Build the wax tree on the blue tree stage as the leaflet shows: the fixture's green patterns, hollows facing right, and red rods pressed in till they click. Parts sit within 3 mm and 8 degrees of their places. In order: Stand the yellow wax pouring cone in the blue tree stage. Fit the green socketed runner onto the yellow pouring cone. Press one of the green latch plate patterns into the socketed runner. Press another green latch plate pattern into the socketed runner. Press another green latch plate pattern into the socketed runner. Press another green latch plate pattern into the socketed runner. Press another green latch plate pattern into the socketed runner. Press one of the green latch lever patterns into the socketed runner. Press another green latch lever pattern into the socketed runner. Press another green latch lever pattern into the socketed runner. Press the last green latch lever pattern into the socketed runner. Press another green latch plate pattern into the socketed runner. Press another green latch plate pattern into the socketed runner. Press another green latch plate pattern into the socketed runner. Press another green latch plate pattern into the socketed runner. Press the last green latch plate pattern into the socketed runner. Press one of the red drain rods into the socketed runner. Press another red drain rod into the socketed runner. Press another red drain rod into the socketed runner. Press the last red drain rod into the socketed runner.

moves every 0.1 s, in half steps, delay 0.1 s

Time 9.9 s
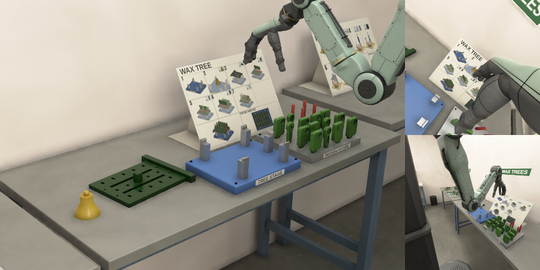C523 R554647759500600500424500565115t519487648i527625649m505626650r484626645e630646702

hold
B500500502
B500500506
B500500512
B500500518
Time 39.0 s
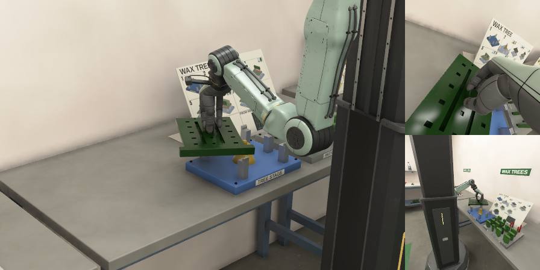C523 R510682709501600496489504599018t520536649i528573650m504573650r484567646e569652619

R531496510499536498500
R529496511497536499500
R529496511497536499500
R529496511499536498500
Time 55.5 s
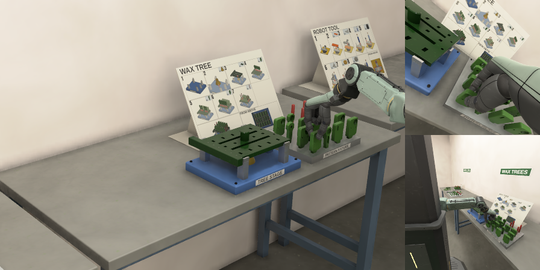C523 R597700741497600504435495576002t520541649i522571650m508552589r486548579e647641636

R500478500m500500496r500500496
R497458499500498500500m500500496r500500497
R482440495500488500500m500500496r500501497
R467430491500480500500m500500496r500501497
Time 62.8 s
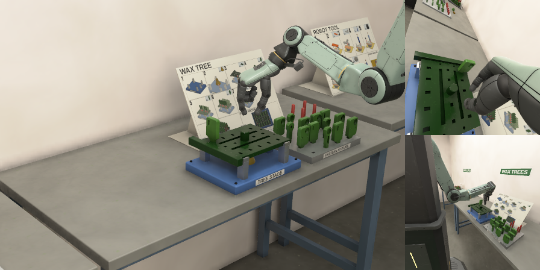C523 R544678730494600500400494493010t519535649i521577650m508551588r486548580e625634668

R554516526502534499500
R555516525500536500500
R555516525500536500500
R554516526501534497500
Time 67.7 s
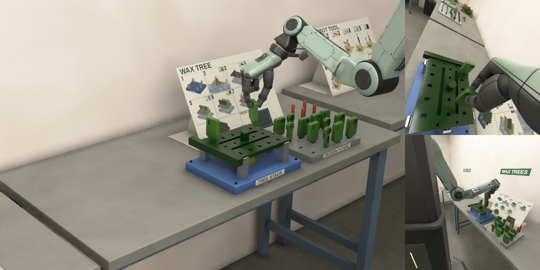C523 R544672732495600498404495472001t519543648i521572650m508554576r486552568e622631675

R444496477500466500500
R445496477500466500500
R445498477498466501500
R443504476498472501500
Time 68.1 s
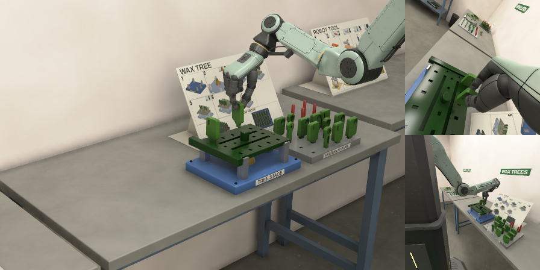C523 R531671726496600497416495447001t519543648i521572650m508554576r486552568e612625681

R443510476500480500500
R461518483501490502500
R482524490
R496516495
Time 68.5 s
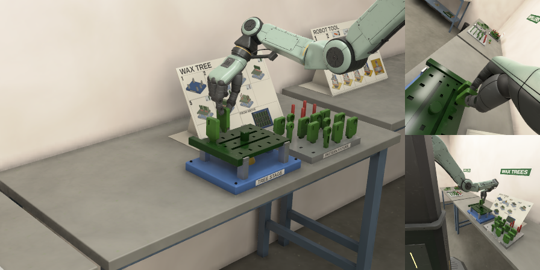C523 R521675722496600497423495436001t519543648i521572650m508554576r486552568e603619685

R500504500500500500500
hold
hold
R503508503498500505500
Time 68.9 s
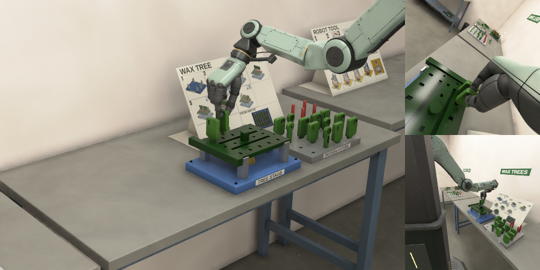C523 R521676722496600496423495436001t519543648i521572650m508554576r486552568e602618685

R507514506497500508500
R508516503498500505500
R503514501
hold
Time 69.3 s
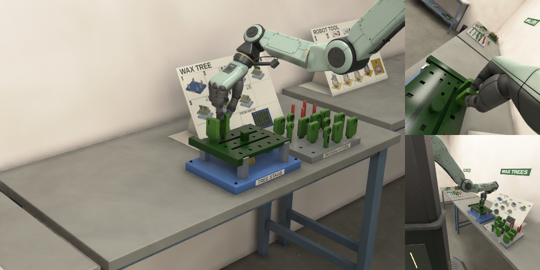C523 R522679723492600495424491436001t519543648i521572650m508554576r486552568e603619685

hold
R500500500
hold
hold
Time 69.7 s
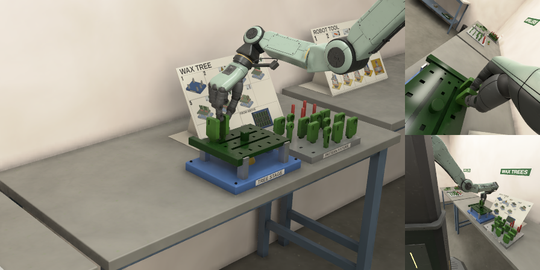C523 R521680723492600495424491436001t519543648i521572650m508554576r486552568e603619685

hold
R500504500t502516494i503484494m500500501r500499501
R500508500t504526490i505474489
R500510500t504528489i505472488
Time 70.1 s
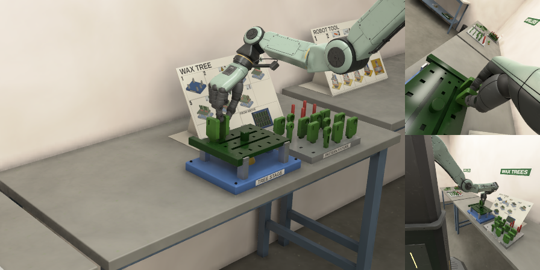C523 R522681723492600495424491436000t519543648i522571650m508554576r486551568e603619686

R500510500r500500499
R502516499m500500499
R501522497
R501522497499500498500
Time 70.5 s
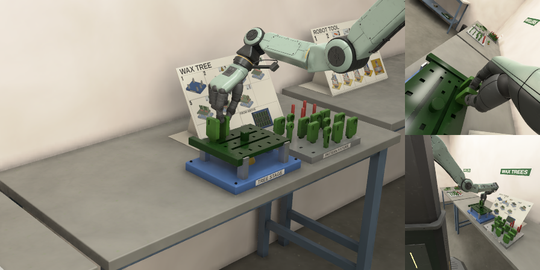C523 R521681723491600495424490436000t521544648i525571650m508554576r486551568e603618686

hold
hold
R501514497t502521492i501479492
R503508497t501507498i500492498
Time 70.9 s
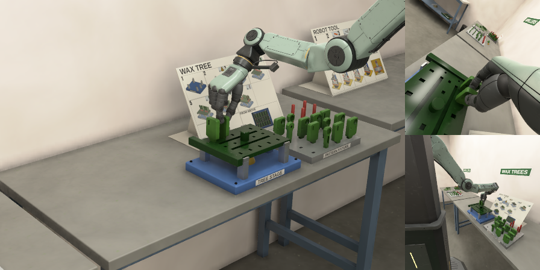C523 R521681723492600495423490436000t521544648i525571650m509554576r486551568e603618686

R501504497t500499500i501500500
R502500499i501500500
Ri500501500
R502498499t500499500
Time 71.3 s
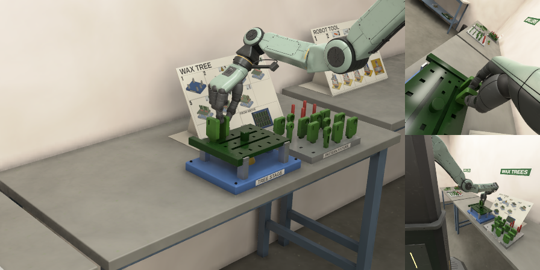C523 R521681723492600495423491436002t520542648i525573651m509554576r486551568e603619686

R501492497t501497500i500502500
R502486499t501496500i500503499
R505472502t500497500
R512462508500502500500t499496500i498502500m500499506r500498505
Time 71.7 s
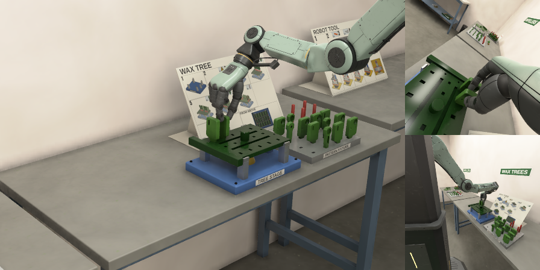C523 R522679723492600495423491436007t521539648i525576650m509554576r486551568e604619685

R534468517500512500500i497500500m500499507r500497508
R554484528497522499500i497500500m500500507r500498509
R562498529497530497500m499500507r500499506
R562506529498534496500m499500503r500500504
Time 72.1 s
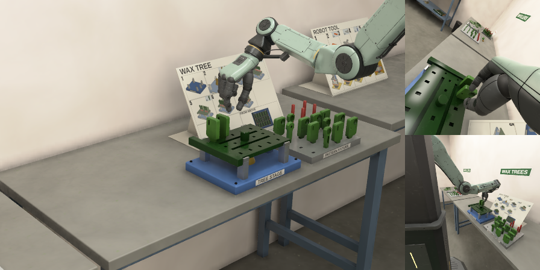C523 R531673727492600495416491446010t520536648i521577650m508553584r486548576e609623684

R560512530499536498500m500500503
R558512531499536498500m500500503
R557514529499536498500r500500501
R559516528497536499500
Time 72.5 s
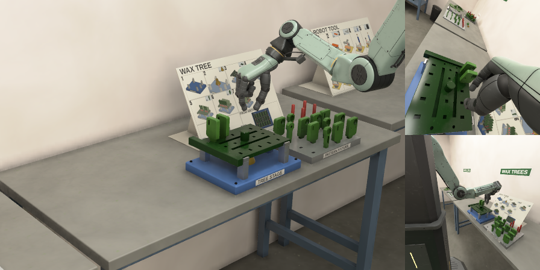C523 R544675734492600496405491471010t520536648i521577650m508553588r486548579e620629679

R559516528497536497500
R558516531498536496500
R558516531499534498500
R557516529499536498500
